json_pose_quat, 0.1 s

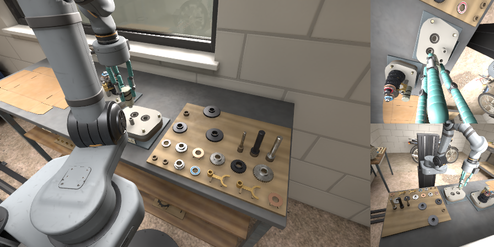R 440 186 159, 0 0 -100, -46 -89 0, 36. Base. Camera 25 -278 557, 63 33 -70, 43 -90 -4
{"arm": {"position": [0.440, 0.186, 0.159], "rotation": [0.000, -0.972, 0.237, -0.001], "gripper": 0.036}, "base": [0.000, 0.000, 0.000]}

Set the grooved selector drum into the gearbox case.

{"arm": {"position": [0.396, 0.204, 0.158], "rotation": [-0.004, -0.955, 0.296, 0.000], "gripper": 0.028}}
